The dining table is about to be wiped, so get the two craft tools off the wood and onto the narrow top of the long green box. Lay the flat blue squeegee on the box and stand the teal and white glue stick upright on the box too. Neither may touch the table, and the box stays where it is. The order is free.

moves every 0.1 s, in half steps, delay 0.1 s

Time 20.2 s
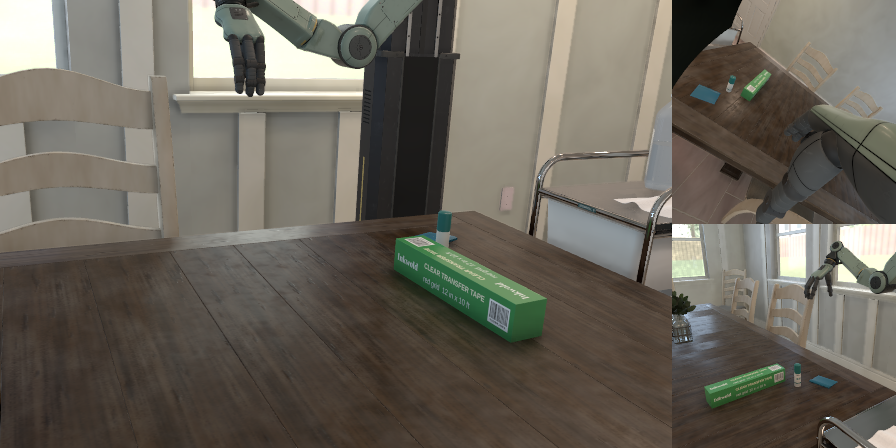C517 R460533607500600500538500408115t519487648i527625649m505626650r484626645e515513663

hold
Rm500498500
Ri497500500m500477498r500488501
Ri495500500m501448482r500451492
Ri493500499m502436455r502430465
Rm502453450r503440438
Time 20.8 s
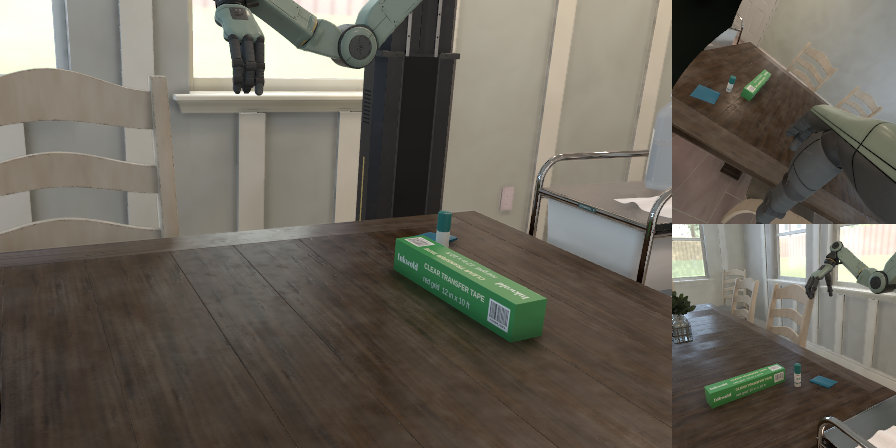C517 R460533607500600500538500408099t519487648i524624649m506586640r483592643e515513663

Rm502480464r504472445
hold
Rm500498492r500500491
Ri500501500m500499494r500500497
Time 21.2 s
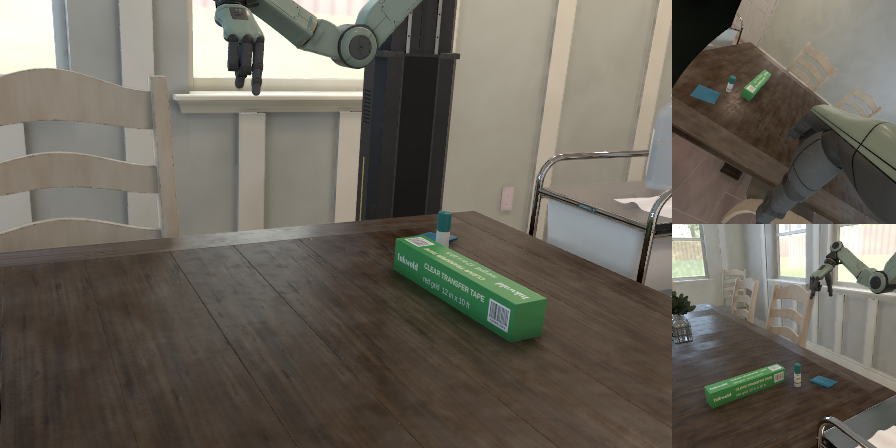C517 R460533607500600500538500408081t520487647i520621650m508553595r487548582e515513663

R508504498498506501500t500503501i500497500m500500496
R523510495496514505500t500505501i500496500
R547520488498518504500t500504501
R569532479501520497500t500504501
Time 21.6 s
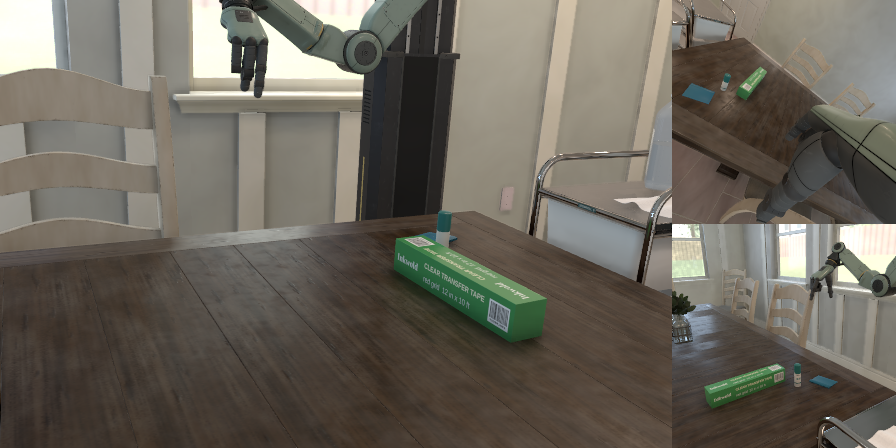C517 R463535606498600498531499405075t520491649i520617650m508553590r487548580e519516664

R581540476502522496500i500498500
R585542474501524497500t500506501i500494501m500500498r500500499
R588542475499524498500t500501500i499500500m500500499r499500500
R589542476499524498500i500501500
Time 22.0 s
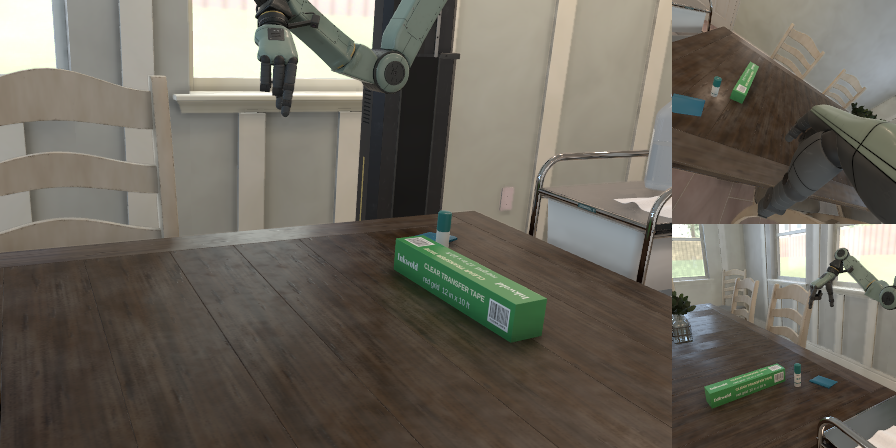C517 R481543601500600499514499401068t520496650i520613650m508553589r487548579e536527666

R588542475500524500500t500500499i500503499m500500501r500500501
R588542475500526500500i500502500
R589542474499526498500
R588542475497524499500
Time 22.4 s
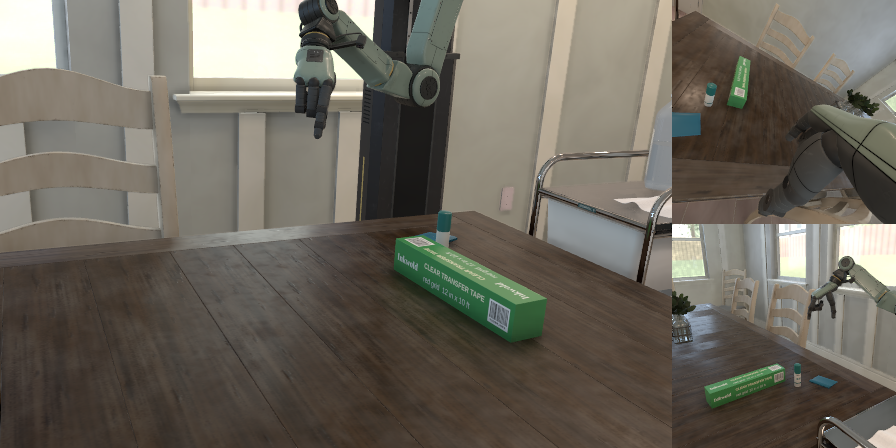C517 R501553596500600500494500400070t520496649i520617650m508553589r487548580e556535672

R588542475498524501500
R588544475500526500500
R588542475500526500500
R588542475497524499500
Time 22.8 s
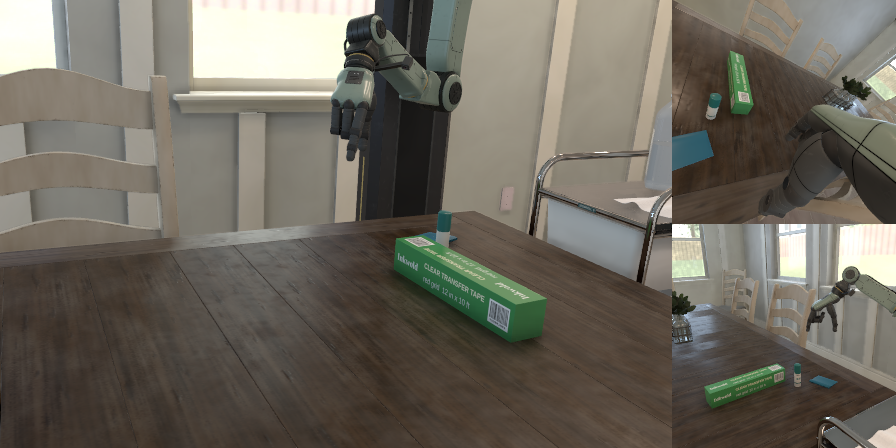C517 R521563590500600500474500403070t520496649i519617650m508553589r487548580e573538681

R586542476497524499500
R586542476499524498500
R584542477499524498500
R581544476498524501500
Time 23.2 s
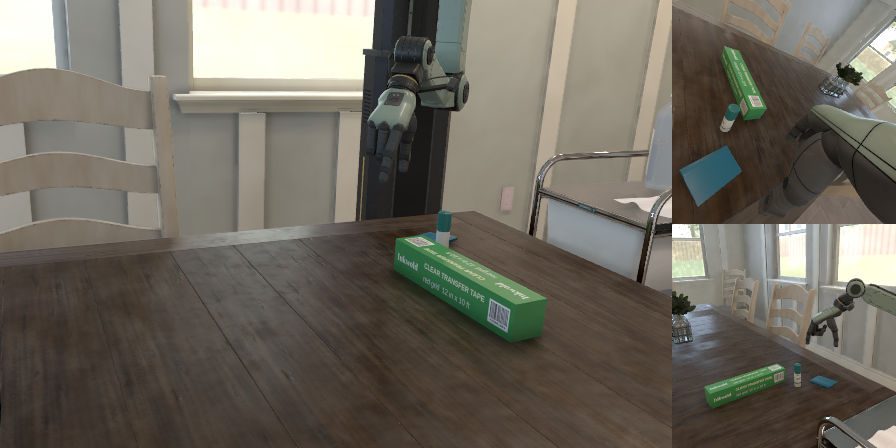C517 R541572585499600499456499410070t520496649i519617650m508553589r487548580e580539691

R580550477498524501500
R579556476499526498500
R567560480499526498500
R552562485499524498500
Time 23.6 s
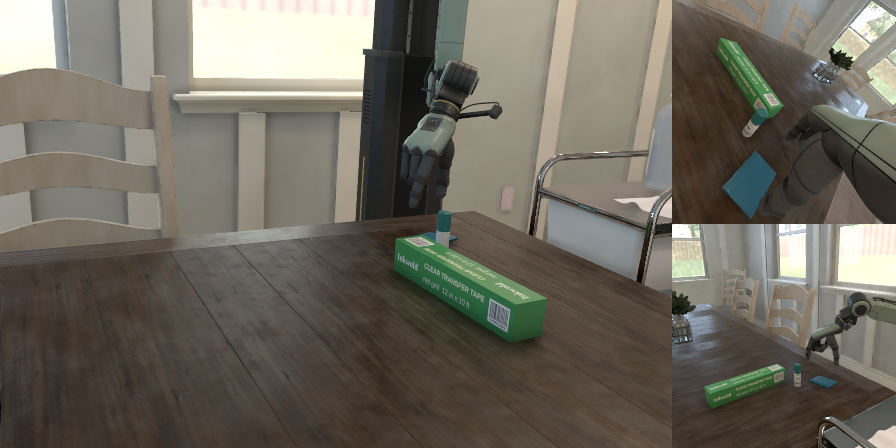C517 R560585580498600499438498422070t520496649i519617650m508553589r487548580e579539692

R533554489499522498500
R516538495499518498500
R504520500499512498500
R500506500
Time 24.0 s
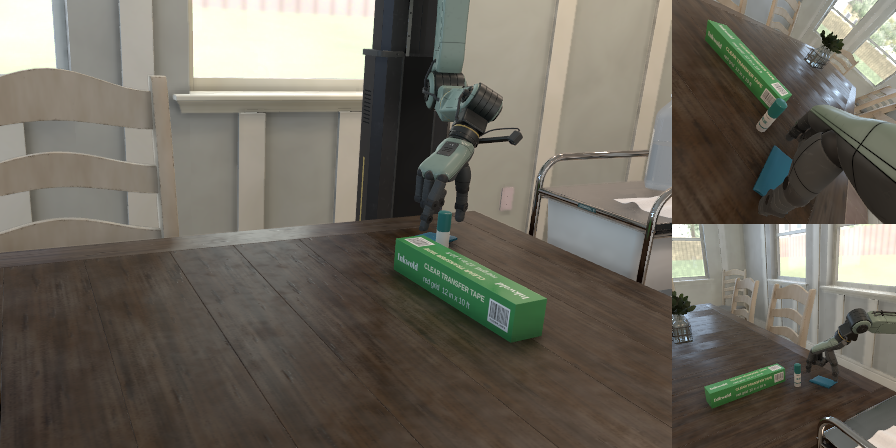C517 R565594579499600499428498431070t520496649i519617650m508553589r487548580e578539690

R500500500500500500500
R500500500
hold
R500504500
R497510499
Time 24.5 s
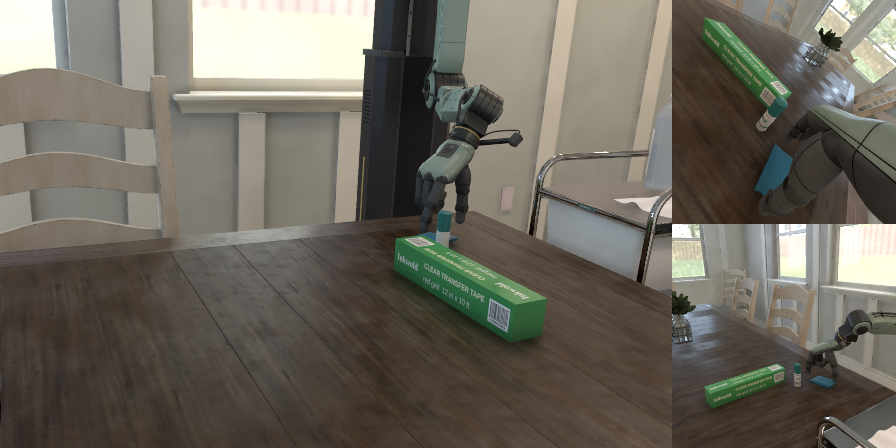C517 R565595579499600499427498431070t520496649i519617650m508553589r487548580e578539689

R497518499
R497526499
R497530499
R497526499
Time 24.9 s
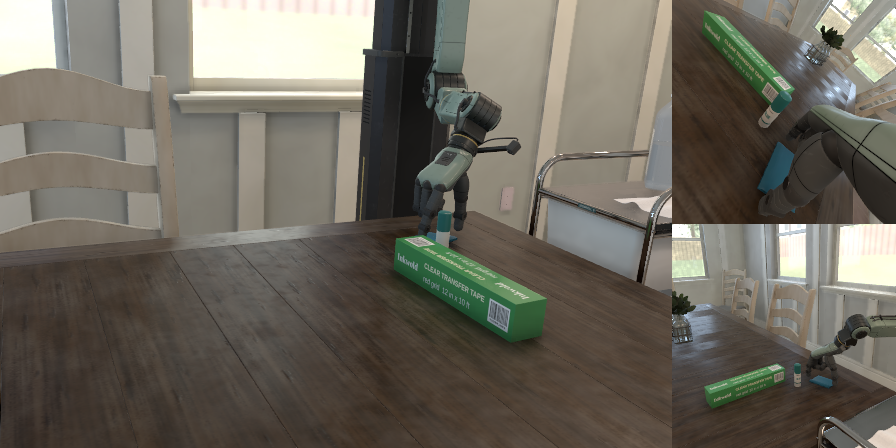C517 R564599579499600499427498431070t520496649i519617650m508553589r487548580e579539689

R498518501
R500512500
hold
hold
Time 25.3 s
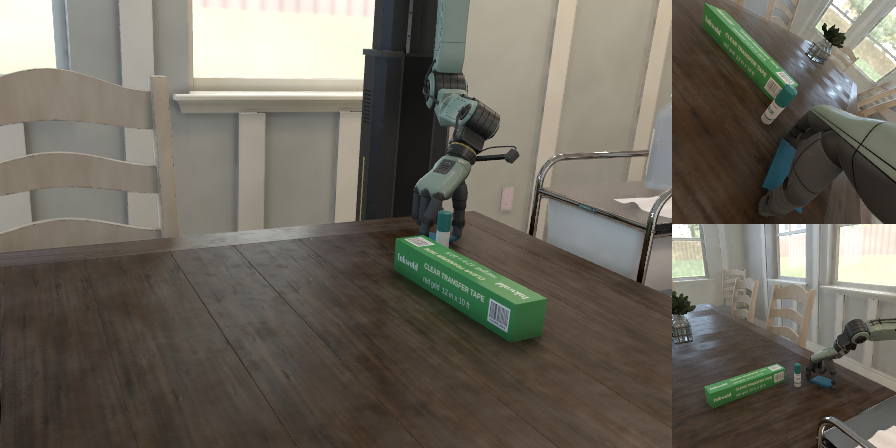C517 R564603578499600499427498431070t519496648i519617650m508553589r487548580e579539689

R501502502500502500500t500502500
Rt500506500i500496500
R500502500
Rt500507501i500496500
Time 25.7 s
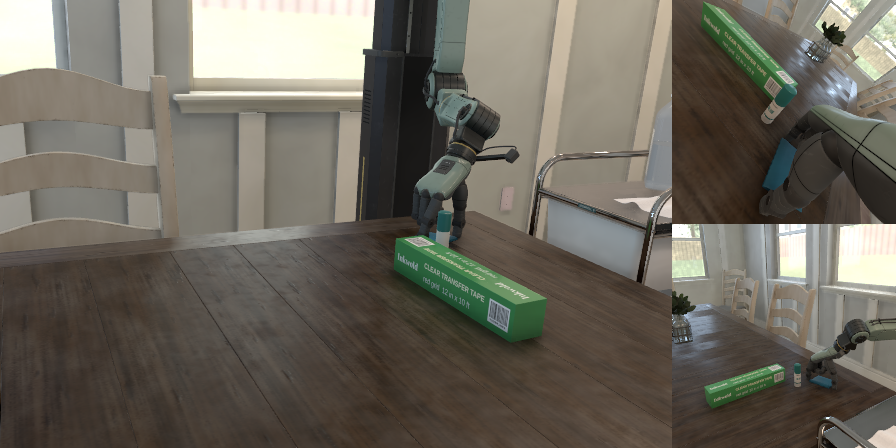C517 R564603579499600499427499432067t519497648i520614650m508553589r487548580e579539689

Rt500507501i500496500
Ri500496500
Ri500496500
Ri500496500
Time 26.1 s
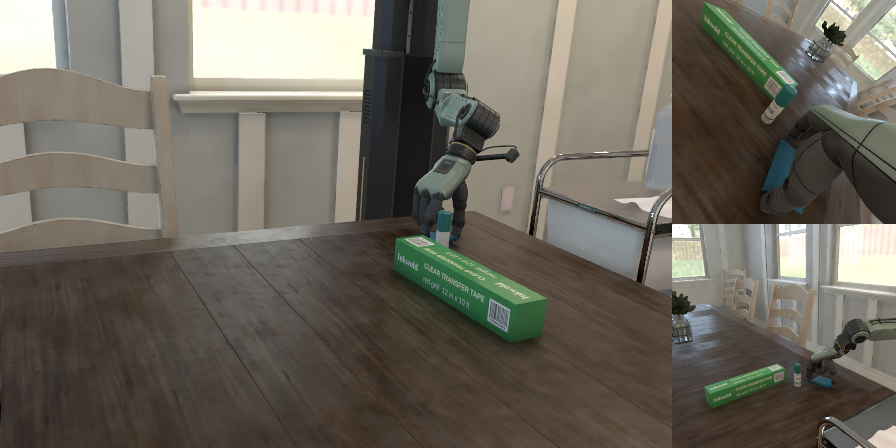C517 R564603579499600499427499432062t519500649i520609650m508553589r487548580e579539689

Rt501501500i500501500
Rt500508501i500495501m500500499r500500499
Rt501515501i501488501m500500496r500500496
Rt501521501i501482500
R500502500m500500496r500500496
R500490500i501484500m500500496r500500497
R500470500t501520500i501484500m500500496r500500497
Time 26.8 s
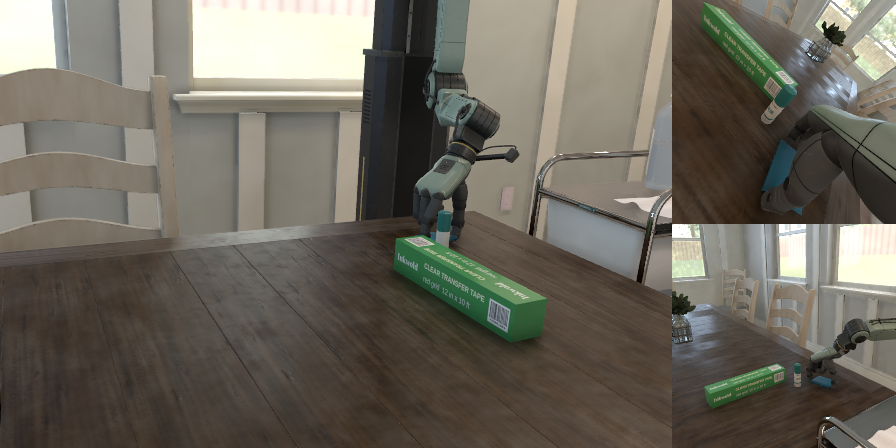C517 R564603579499600499427499432059t519501649i520606650m508553585r487548576e579539688

R500442496m500500496r500500497
R499420491500504500500i501483500m500500496r500501497
R495412477500506500500
R495416461501508502500m500500497r500501497
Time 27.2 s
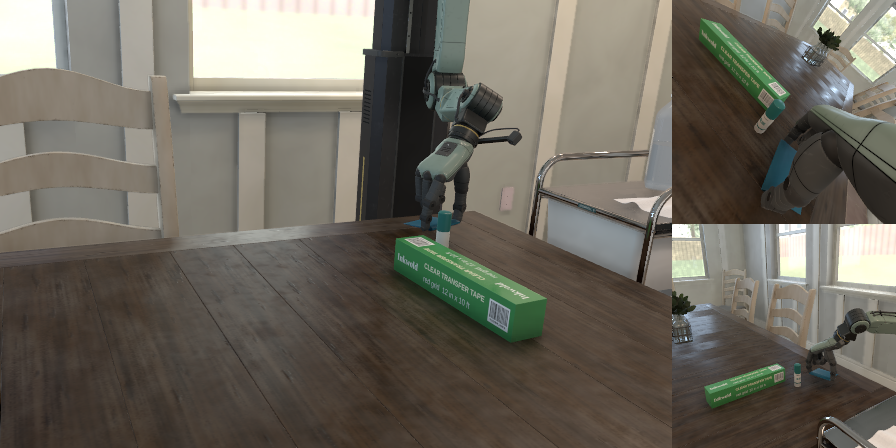C517 R564591578499600498426498433058t519503649i520607650m508553580r487549572e579539688

R491426440501510502500m500501497r500501497
R489442425500508500500
R487462414502508499500
R486478408500510500500t500518500r500502499
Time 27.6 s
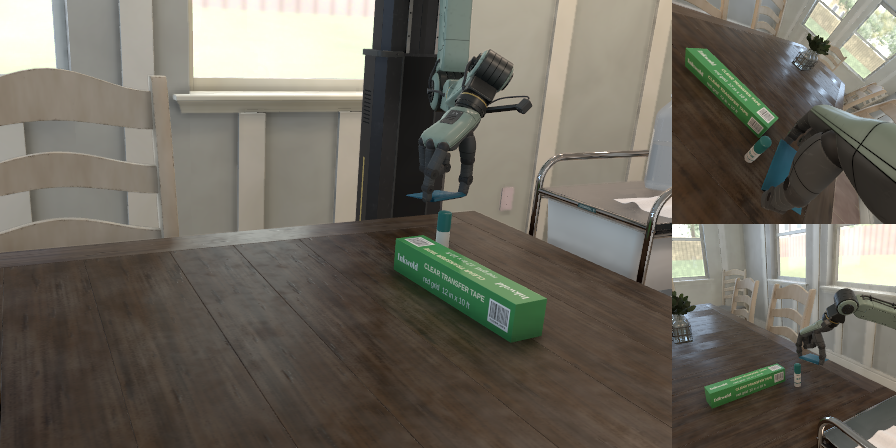C517 R562575565499600498422498438059t519503649i519607650m508554576r487550569e579537672

R487490405500508500500
R487498405500508500500
R487502405498508501500
R488506407498508501500
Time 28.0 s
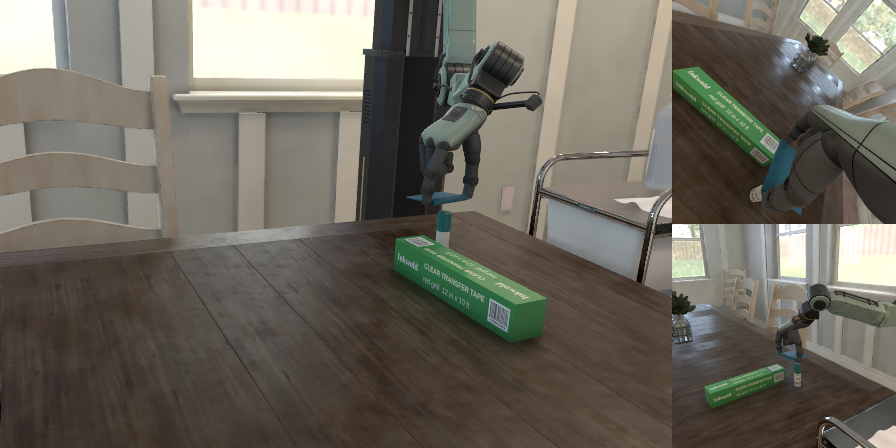C517 R560572544499600500418499443059t519502649i519607650m508554576r487552568e580531650

R487512414498508501500
R488518423498508501500
R491526435497508499500
R492534449497506499500
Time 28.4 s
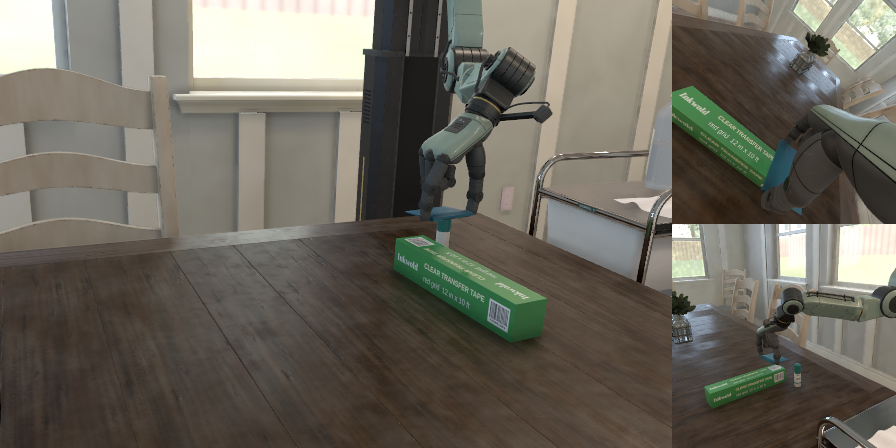C517 R557575523499600500414499449059t519502649i519607650m508554576r487552568e580518627

R493538462498506501500
R496534479498506501500
R500526493
R502514499497502499500
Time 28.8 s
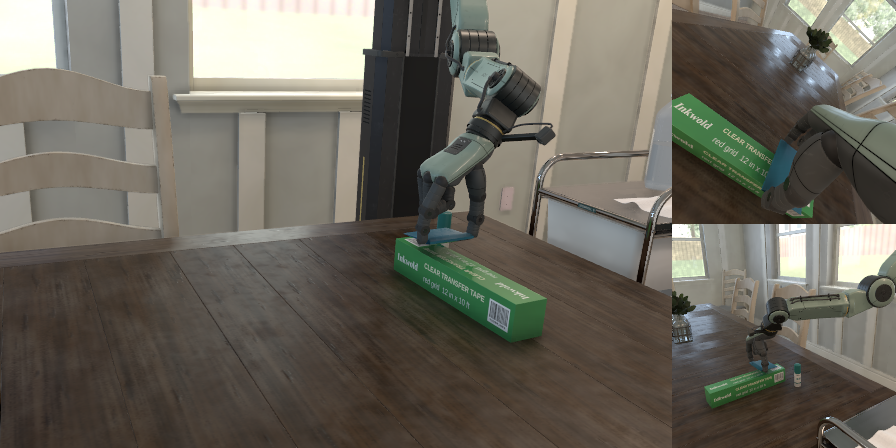C517 R556582516499600500412499453059t519502649i519607650m508554576r487552568e580512619

hold
hold
R501500502
hold
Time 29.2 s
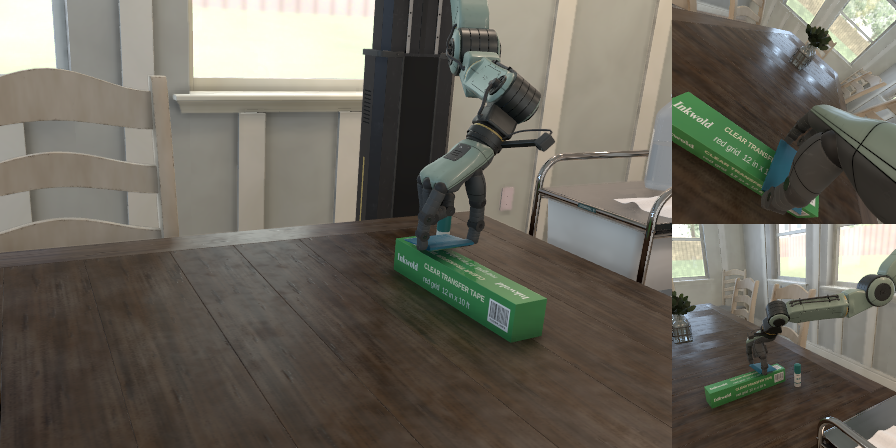C517 R556584516499600499411499454059t519502649i519607650m508554576r487552568e580512619

R500500500
R500504500
R500508500501500502500
R500512500
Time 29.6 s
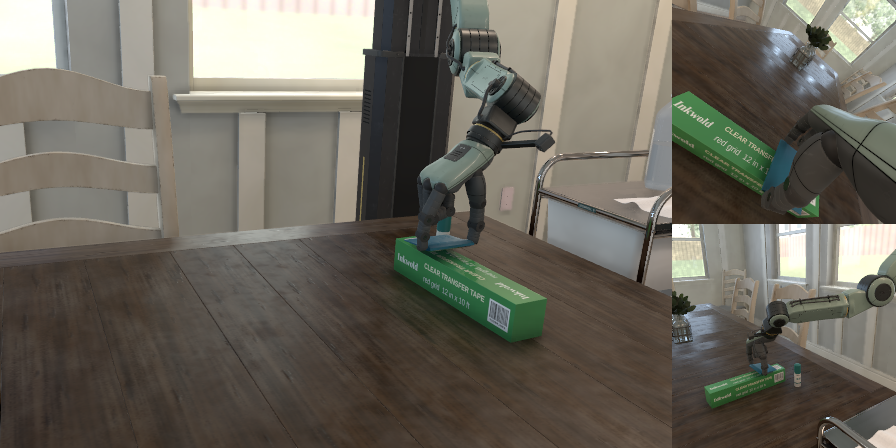C517 R556584516499600499411499454059t519502649i519607650m508554576r487552568e580512619

R500514500
R500512500
R500508500
R500504500
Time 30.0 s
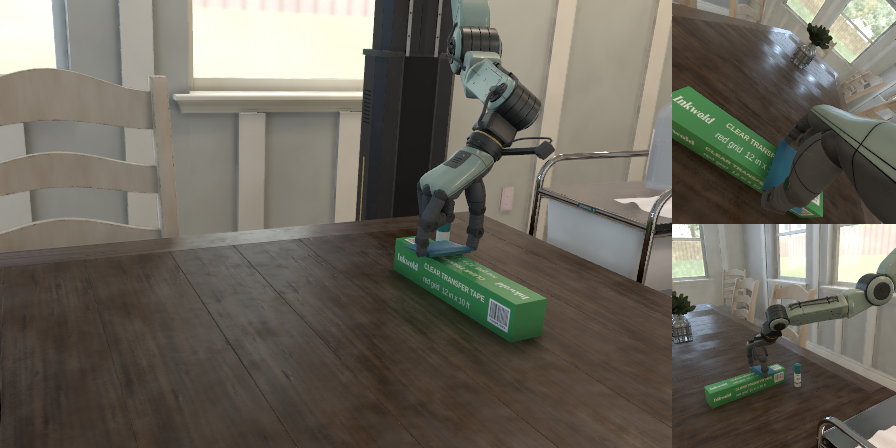C517 R556587516498600500411498454059t519502649i519607650m508554576r487552568e580510618

R500502500
R500502500
hold
hold
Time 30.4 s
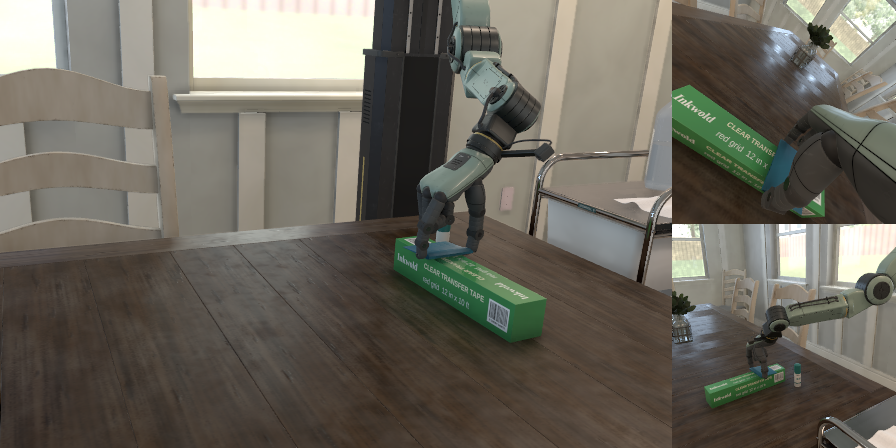C517 R556588516498600500411498454059t519502649i519607650m508554576r487552568e580510617

hold
Rt500509500i500491500
Rt499500500i500499500
Rt500499500i500501500
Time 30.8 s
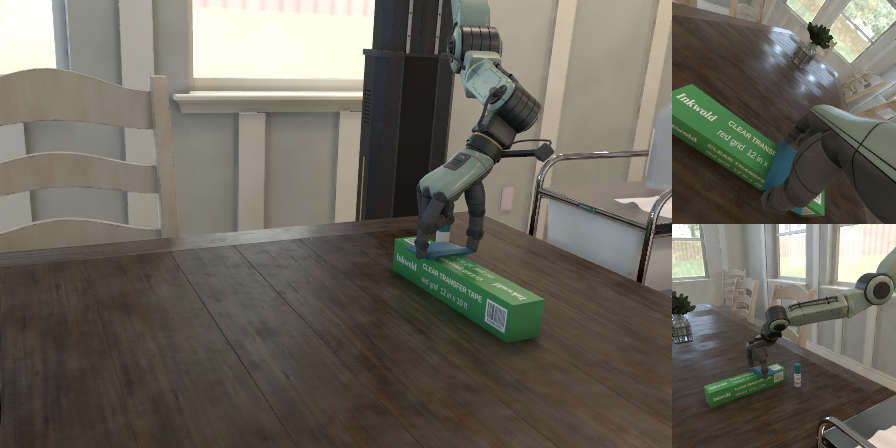C517 R556588516498600500411498454060t519502649i519607650m508554576r487552568e580510617

R500498500
R500488500t501500500i500501500
R500478500t500499500
R500474500t500495500i500505500m500500501r500500501
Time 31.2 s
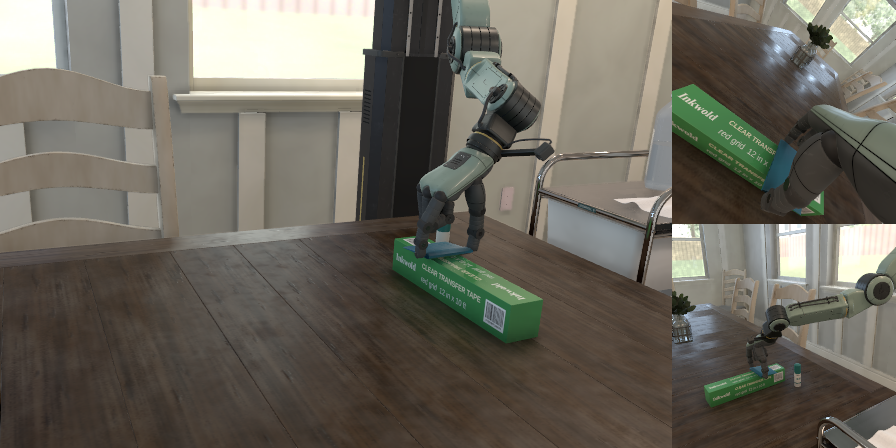C517 R556586516498600500411498454062t519500648i519609650m508554576r487552568e580511618

R501476502t500492500i500509500m500499506r500498505
R501484502i500509500m500500507r500499506
R500494500503498501500m500500507r500499506
Rm500500507r500499506
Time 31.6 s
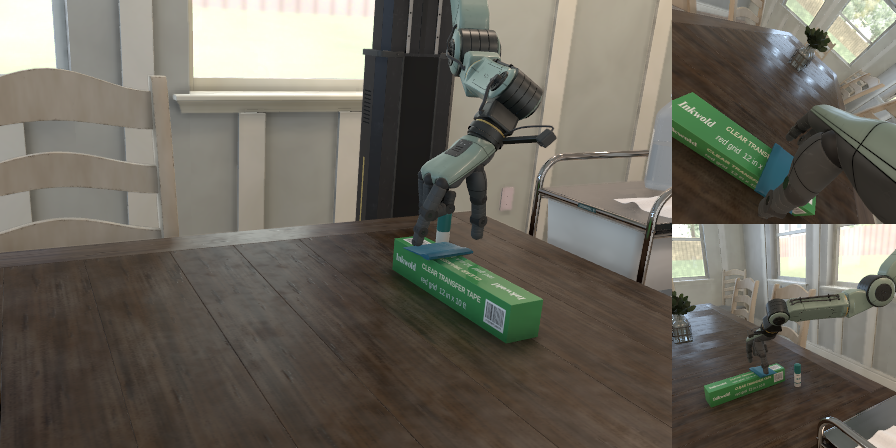C517 R556582516498600500411498454075t519492648i519619650m508553582r487551573e580512619

R499500498500500500500m500499506r500498505
R500498500t500503500r500498505
R499486503t500506500i500497500m500500502
R501472509t500509500i500493500
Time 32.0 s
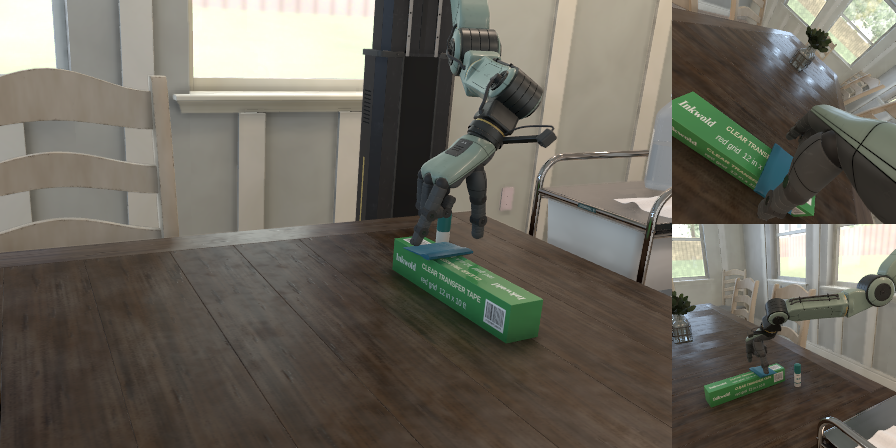C517 R556582516498600500412498453074t519493649i519620650m508552589r487549579e580512619

R503462524500498500500t500510500i500491500
R507458538t500511500i500490499
R508462551500496500500t500511500i500490500
R510474566501496497500t500511500i500490500
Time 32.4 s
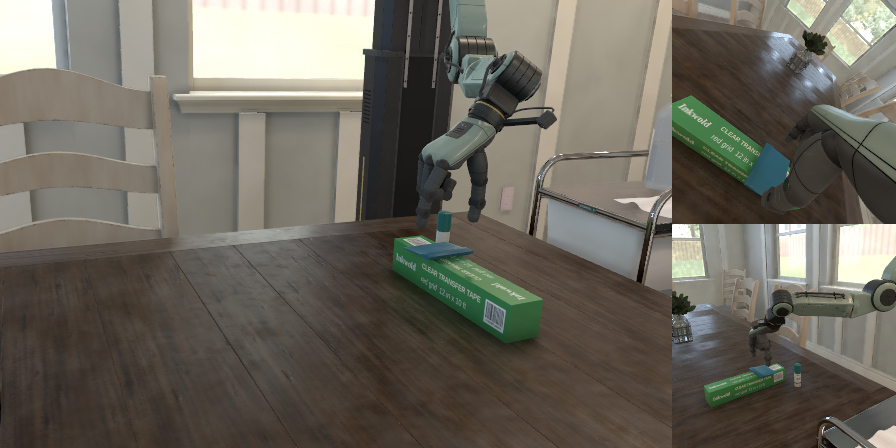C517 R557573522498600500412498452055t519506649i519607650m508553589r487548580e580519629

R512486582501496497500t500504500i500490500
R513496590502496499500t500503500i500496500
R515502594502496499500t500503500i500496500
R514508588502494499500t500504500
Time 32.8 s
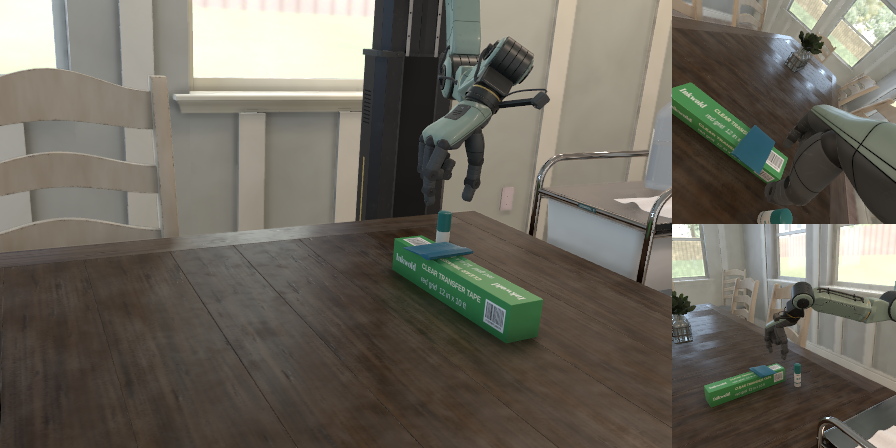C517 R559570540499600499414499449043t519514649i519597650m508553589r487548580e580530647

R512514577502494499500i500495500r500500499
R508518551502496499500t501500500i500499500
R504518526502498499500t500501500
R502512508
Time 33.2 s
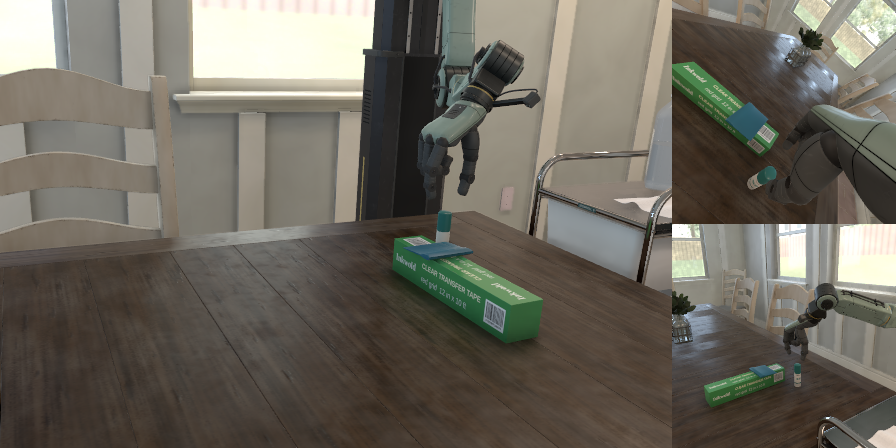C517 R561572554500600499416499446038t519517649i519594650m508553589r487548579e580534658

hold
hold
hold
R498510501t500503500i500497500
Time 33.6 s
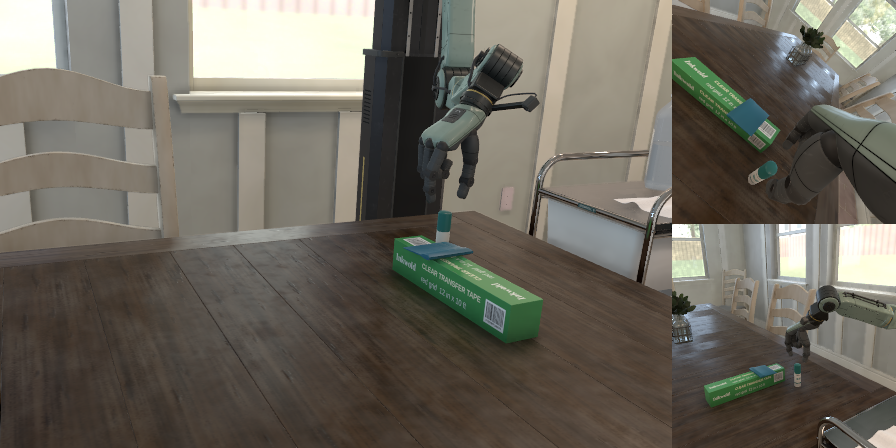C517 R561574555500600500416500446038t519517649i519595650m508553589r487548579e580535660

R500524500t500505500i500495500
R500536500i500495500
R500544500t500504500i500494500
R500540500t500504500i500494500
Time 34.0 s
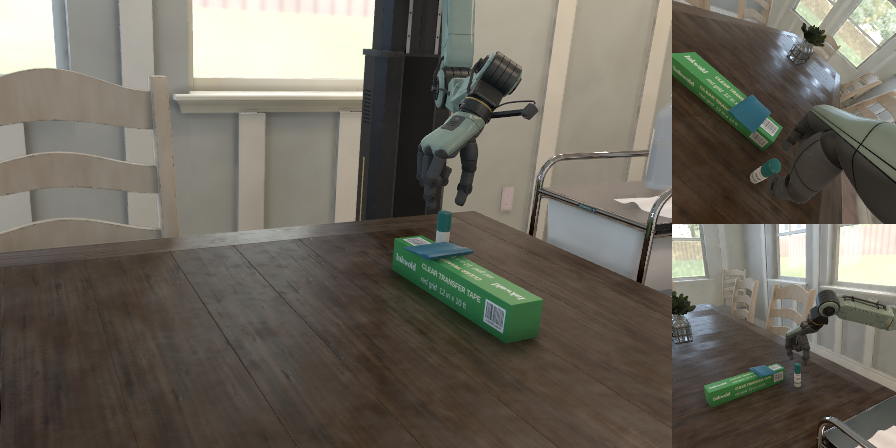C517 R561580555500600500416500446031t519522649i519591650m508553589r487548579e580535661

R500530500i500494500
R500520500t500504500i500494500
R500512500t500504500i500494500
R501506502t500504500i501494500
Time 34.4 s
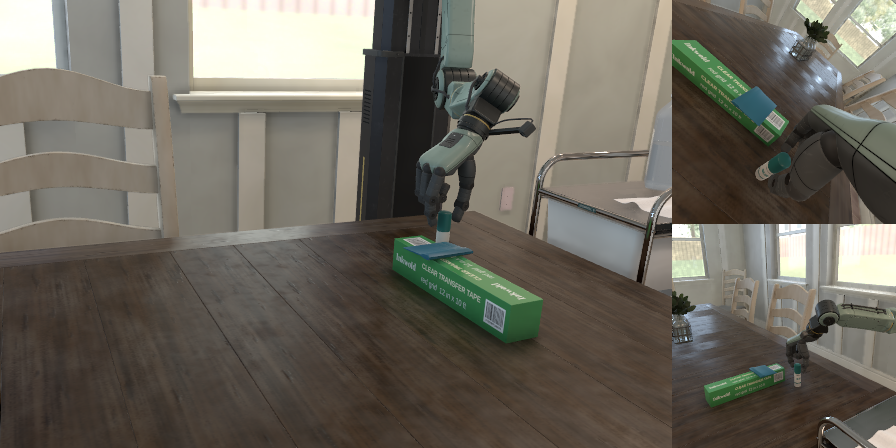C517 R561586555500600500416500446023t519526649i520583650m508553589r487548579e580535661

Rt500504500i501494500
R500500500500498500500t500504500i501494500
Rt500505500i500494500
Rt500505500i500494500
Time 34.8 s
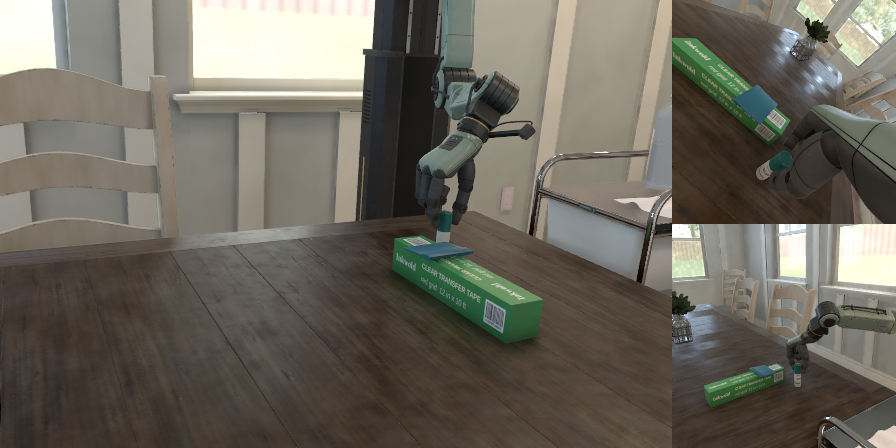C517 R561587555500600500416500445015t519531649i521576650m508553589r487548579e580535661

Rt500505500i501494500
Rt500504499i501495498
Rt501510497i502489496m500500497r500500498
R500500500t502517495i503483494m500500496r500500496
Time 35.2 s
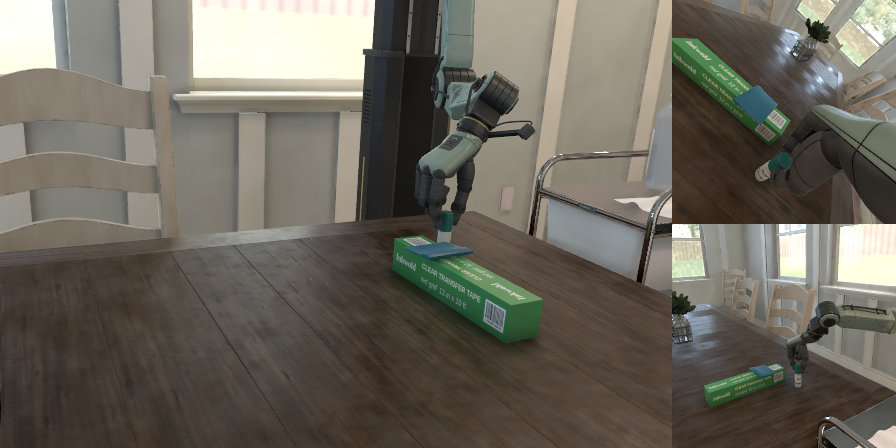C517 R561587555500600500416500445012t519532649i521573651m508553589r487548579e580535661

Rt502519495i503483494
Ri502482494m500500496r500500496
Ri502482494m500500496r500500497
R500496500m500500496r500500497
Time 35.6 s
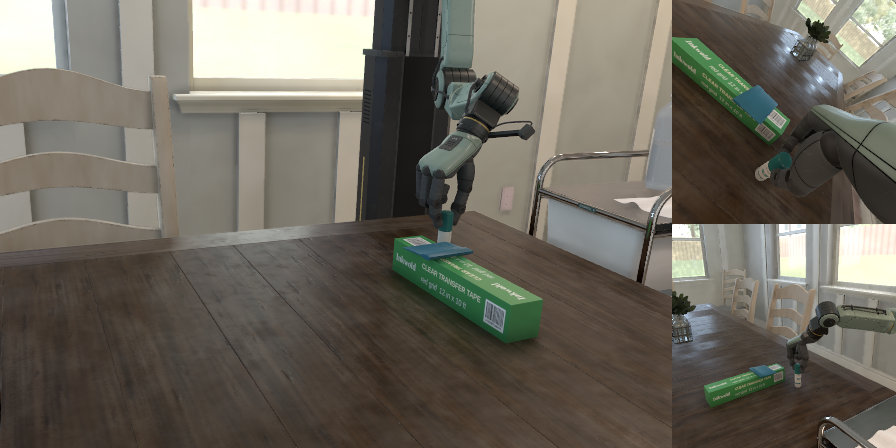C517 R561587555500600500416500445010t520534649i522572650m508553585r487548575e580535661

R499484498m500500496r500501497
R500466496500498500500
R501440483500494500500m500500496r500501497
R502422468500490500500
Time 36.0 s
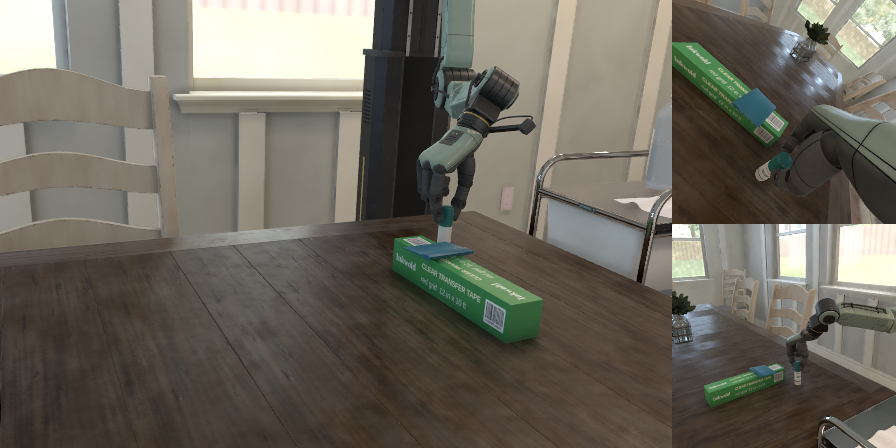C517 R561583555500600500417500445010t520533649i521572650m508553580r487549571e580535661

R502424445500484500500m500500497r500501497
R502438422500478500500
R502458407500476500500
R502478400500478500500m500501499r500502499
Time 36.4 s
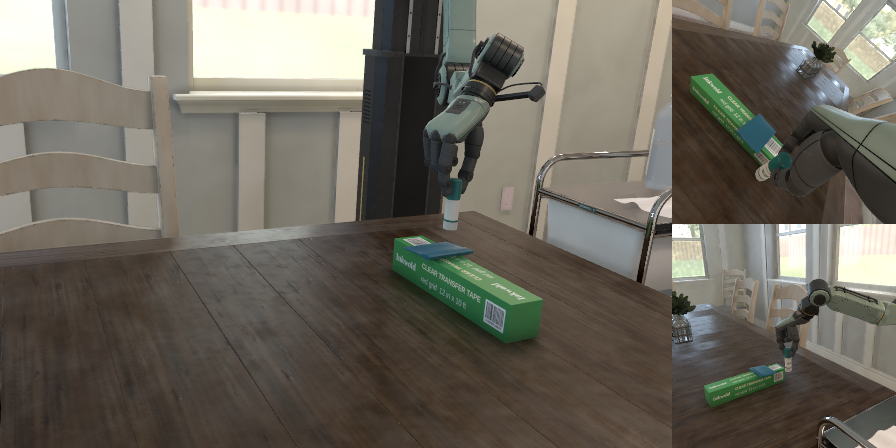C517 R562567543500600500424500435010t520533649i521572650m508553577r487550568e580531650

R503490397500478500500
R503496397500476500500
R504500399497478499500
R503504405497478499500
